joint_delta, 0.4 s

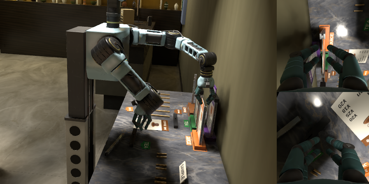R joints 46 4 -104 100 -137 85 -122, 213 67 65, 0 0 -100, 69 72 0, 14, tips 18 -15 131, 19 15 131, -19 15 131, -19 -15 131. L joints 88 18 -98 78 -93 81 -120, 531 50 255, 6 1 -100, -100 1 -6, 20, tips 19 18 131, 19 -18 131, -19 -17 131, -19 18 131. Torso joints 794. Base. Camera 329 -1368 782, -9 94 -34, 99 12 5

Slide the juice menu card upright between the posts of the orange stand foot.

R500501500501500500500501t500500500i500500500m500501500r500500500 L507478525464535518486505t500503500i500497500m500496500r500503500 B500500500
